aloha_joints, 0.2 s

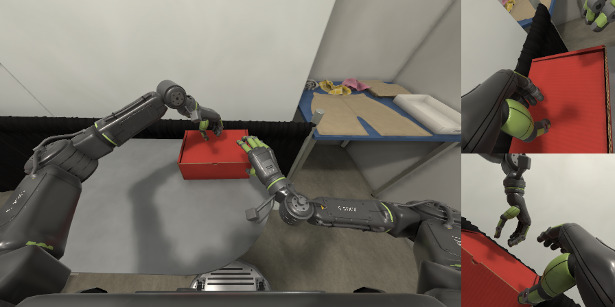R joints 48 49 -84 136 -38 -60 89, 440 -48 969, 73 35 -58, 53 25 81, 90, tips 15 -6 124, 21 100 125, 3 99 125, -13 100 122, -27 96 107. L joints 75 32 -68 85 79 -67 -5, 564 73 954, -1 0 -100, -59 81 1, 32, tips 15 -24 124, 21 -70 125, 4 -70 125, -12 -71 122, -28 -73 109. Torso joints 394. Base. Head 0 48. Camera 102 0 1361, 67 0 -74, 0 -100 0
[1.318, 0.553, -1.181, 1.484, 1.385, -1.161, -0.086, 0.33, 0.015, -0.024, 0.124, 0.021, -0.070, 0.125, 0.004, -0.070, 0.125, -0.012, -0.071, 0.122, -0.028, -0.073, 0.109, 0.837, 0.857, -1.466, 2.378, -0.670, -1.043, 1.558, 0.94, 0.015, -0.006, 0.124, 0.021, 0.100, 0.125, 0.003, 0.099, 0.125, -0.013, 0.100, 0.122, -0.027, 0.096, 0.107, 0.394, 0.000, 0.000, 0.000, -0.001, 0.837]

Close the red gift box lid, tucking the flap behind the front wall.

[1.320, 0.556, -1.179, 1.489, 1.388, -1.165, -0.084, 0.35, 0.015, -0.022, 0.124, 0.021, -0.072, 0.125, 0.004, -0.072, 0.125, -0.012, -0.072, 0.122, -0.028, -0.074, 0.109, 0.837, 0.857, -1.466, 2.378, -0.670, -1.042, 1.558, 0.94, 0.015, -0.005, 0.124, 0.021, 0.100, 0.125, 0.004, 0.100, 0.125, -0.013, 0.100, 0.122, -0.028, 0.098, 0.105, 0.394, 0.000, 0.000, 0.000, -0.001, 0.837]
